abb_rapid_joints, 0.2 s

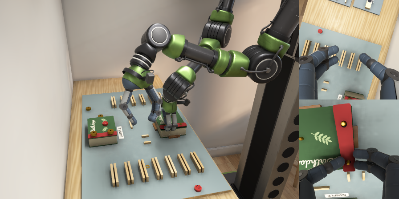R joints -42 20 57 150 104 132, 446 32 878, 0 0 -100, 0 100 0, 14, tips 0 -16 129, 12 15 131, -12 15 131. L joints -8 14 96 148 75 9, 600 260 1086, -5 41 -91, 98 19 4, 39, tips 0 29 145, 12 -28 146, -12 -28 147. Torso joints 817. Base. Camera 726 867 1484, -21 -85 -48, -97 23 1
T_ROB_R: MoveAbsJ [-41.6,19.7,56.8,150.3,103.7,131.7], vmax, fine, tool0;
T_ROB_R: g_MoveTo 14.0;
T_ROB_R: Set_thumb [0.0,-16.2,128.7];
T_ROB_R: Set_index [11.5,15.0,130.6];
T_ROB_R: Set_middle [-11.5,15.0,130.8];
T_ROB_L: MoveAbsJ [-8.3,14.1,96.2,147.5,74.9,9.1], vmax, fine, tool0;
T_ROB_L: g_MoveTo 39.4;
T_ROB_L: Set_thumb [0.0,28.7,145.1];
T_ROB_L: Set_index [11.5,-27.9,146.4];
T_ROB_L: Set_middle [-11.5,-27.8,146.5];
Set_torso [816.7];
Set_base [0.0,0.0,0.0];

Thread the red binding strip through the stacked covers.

T_ROB_R: MoveAbsJ [-41.6,20.0,55.8,150.4,103.0,132.1], vmax, fine, tool0;
T_ROB_R: g_MoveTo 13.8;
T_ROB_R: Set_thumb [0.0,-17.2,128.7];
T_ROB_R: Set_index [11.5,16.0,130.6];
T_ROB_R: Set_middle [-11.5,15.9,130.8];
T_ROB_L: g_MoveTo 39.2;
T_ROB_L: Set_thumb [0.0,28.1,145.1];
T_ROB_L: Set_index [11.5,-27.6,146.9];
T_ROB_L: Set_middle [-11.5,-27.5,146.4];
Set_base [0.2,0.1,0.0];
